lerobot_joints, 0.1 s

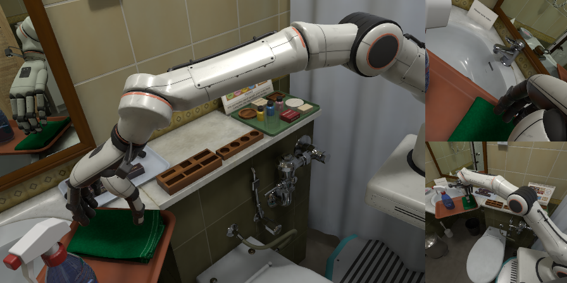R joints -60 49 48 -34 57 17, 510 709 80, 0 0 -100, 81 58 0, 98, tips 22 10 176, 30 131 178, 6 128 178, -17 130 173, -39 125 155. Torso joints 390. Base. Camera -34 878 577, 63 -55 -55, -71 -69 -12
{"j1.pos": -60.0, "j2.pos": 49.4, "j3.pos": 48.4, "j4.pos": -34.5, "j5.pos": 57.4, "j6.pos": 17.3, "grip.pos": 72, "thumb_x.pos": 21.5, "thumb_y.pos": 10.2, "thumb_z.pos": 176.4, "index_x.pos": 29.8, "index_y.pos": 130.6, "index_z.pos": 177.9, "middle_x.pos": 6.1, "middle_y.pos": 127.7, "middle_z.pos": 177.6, "ring_x.pos": -17.3, "ring_y.pos": 130.1, "ring_z.pos": 172.7, "little_x.pos": -39.0, "little_y.pos": 125.1, "little_z.pos": 154.7, "t1.pos": 389.7, "forward.pos": 0.0, "left.pos": 0.0, "turn_left.pos": 0.0}

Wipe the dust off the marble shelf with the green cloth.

{"j1.pos": -60.0, "j2.pos": 49.3, "j3.pos": 49.2, "j4.pos": -34.5, "j5.pos": 56.6, "j6.pos": 17.7, "grip.pos": 57, "thumb_x.pos": 21.5, "thumb_y.pos": 18.8, "thumb_z.pos": 176.4, "index_x.pos": 29.8, "index_y.pos": 118.4, "index_z.pos": 177.9, "middle_x.pos": 6.1, "middle_y.pos": 115.8, "middle_z.pos": 177.6, "ring_x.pos": -17.3, "ring_y.pos": 118.2, "ring_z.pos": 172.7, "little_x.pos": -39.1, "little_y.pos": 119.2, "little_z.pos": 155.1, "t1.pos": 389.7, "forward.pos": -0.2, "left.pos": 0.0, "turn_left.pos": 0.0}
